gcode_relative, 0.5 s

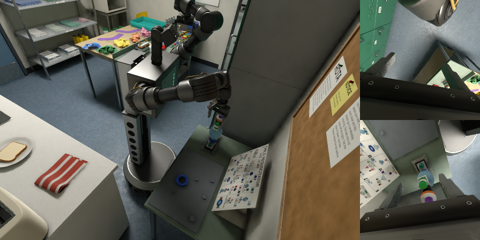R 473 -50 1065, 1 1 -100, -94 34 -1, 85. L 76 379 1362, -6 14 -99, -99 -12 4, 110. Base. Camera 484 -893 1807, -19 69 -69, 93 35 9

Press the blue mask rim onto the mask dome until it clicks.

T1 G91 G1 X-22.8 Y-86.8 Z-74.6 A-0.1 B0.5 C0.0 S88.6
